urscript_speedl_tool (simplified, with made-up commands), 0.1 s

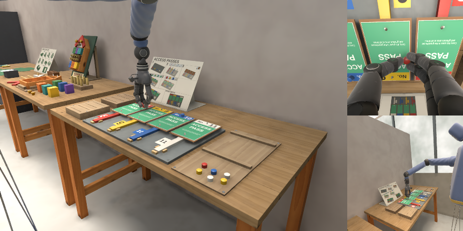R -159 381 1215, 0 100 -1, -67 0 74, 6, tips 0 -15 177, 15 12 178, -15 14 178. Base. Camera 444, 0 35 94, 100 1 0

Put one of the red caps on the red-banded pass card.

speedl(in_tool([-0.086, 0.226, -0.007, -0.03, -0.05, -0.23]), a=5)
rq_move(255)
set_thumb([0.000, 0.000, 0.000])
set_index([0.000, 0.000, 0.000])
set_middle([0.000, 0.000, 0.000])
set_base([0.000, 0.000, 0.00])
